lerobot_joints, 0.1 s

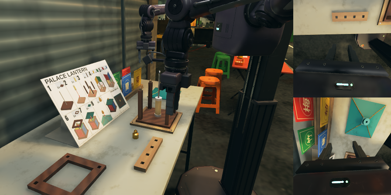R joints 101 69 -105 108 -84 2 50, 430 -330 1034, 0 -1 -100, -98 18 0, 62. L joints 123 65 -133 110 -74 8 -83, 427 352 1030, 1 -1 -100, -56 -83 0, 34. Torso joints 825. Base. Camera 579 909 1295, -12 -92 -37, -99 12 2
{"right_j1.pos": 101.1, "right_j2.pos": 68.8, "right_j3.pos": -105.5, "right_j4.pos": 108.2, "right_j5.pos": -83.8, "right_j6.pos": 2.3, "right_j7.pos": 49.5, "right_grip.pos": 56, "left_j1.pos": 123.4, "left_j2.pos": 65.5, "left_j3.pos": -133.1, "left_j4.pos": 110.4, "left_j5.pos": -74.0, "left_j6.pos": 7.9, "left_j7.pos": -83.1, "left_grip.pos": 31, "t1.pos": 825.0, "forward.pos": 0.0, "left.pos": 0.0, "turn_left.pos": 0.0}

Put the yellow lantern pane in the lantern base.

{"right_j1.pos": 100.8, "right_j2.pos": 68.9, "right_j3.pos": -105.7, "right_j4.pos": 107.2, "right_j5.pos": -83.4, "right_j6.pos": 2.4, "right_j7.pos": 48.4, "right_grip.pos": 56, "left_j1.pos": 123.1, "left_j2.pos": 64.4, "left_j3.pos": -132.8, "left_j4.pos": 110.4, "left_j5.pos": -73.9, "left_j6.pos": 8.1, "left_j7.pos": -82.2, "left_grip.pos": 31, "t1.pos": 824.9, "forward.pos": -1.7, "left.pos": 4.9, "turn_left.pos": -0.3}
